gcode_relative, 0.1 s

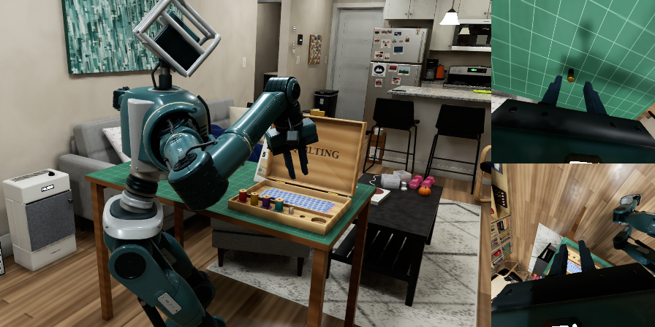R 321 -342 300, 30 13 -94, -95 5 -30, 22. L 68 735 113, -3 2 -100, -61 -79 0, 42. Base. Camera -38 -1190 594, 25 92 -29, 97 -25 3

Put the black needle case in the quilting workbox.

T2 G91 G1 X-1.1 Y1.7 Z0.0
